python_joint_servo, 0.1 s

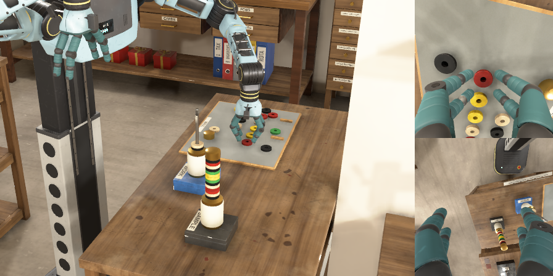R joints 171 81 -138 114 -67 115 123, 344 -378 452, 0 0 -100, 0 100 0, 112, tips 19 -66 131, 19 66 131, -19 66 131, -19 -66 131. L joints 62 41 -90 84 71 -70 68, 485 206 40, -1 -1 -100, -93 -38 1, 32, tips 19 24 131, 19 -24 131, -19 -24 131, -19 24 131. Torso joints 870. Base. Camera 1265 -1345 953, -45 76 -47, 85 52 1
right.servo_j([2.984, 1.421, -2.410, 1.994, -1.168, 2.012, 2.152])
right.gripper.move(0.112)
right.move_thumb(0.019, -0.066, 0.131)
right.move_index(0.019, 0.066, 0.131)
right.move_middle(-0.019, 0.066, 0.131)
right.move_ring(-0.019, -0.066, 0.131)
left.servo_j([1.089, 0.713, -1.571, 1.462, 1.238, -1.224, 1.192])
left.gripper.move(0.032)
left.move_thumb(0.019, 0.024, 0.131)
left.move_index(0.019, -0.024, 0.131)
left.move_middle(-0.019, -0.024, 0.131)
left.move_ring(-0.019, 0.024, 0.131)
torso.move(0.870)
base.move(0.000, 0.000, 0.000)

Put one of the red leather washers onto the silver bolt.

left.servo_j([1.086, 0.715, -1.572, 1.464, 1.230, -1.217, 1.196])
left.gripper.move(0.033)
left.move_middle(-0.019, -0.025, 0.131)
left.move_ring(-0.019, 0.025, 0.131)
